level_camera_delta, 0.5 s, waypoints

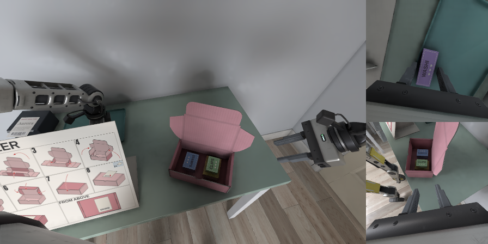R 283 414 238, -61 77 18, 8 -17 98, 40. L -335 557 395, -16 98 -6, -35 0 94, 51. Base. Head 12 50. Camera 588, 0 77 64, 100 0 0

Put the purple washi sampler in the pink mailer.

R500500500 L501504500500500500497 B500500500 E500500
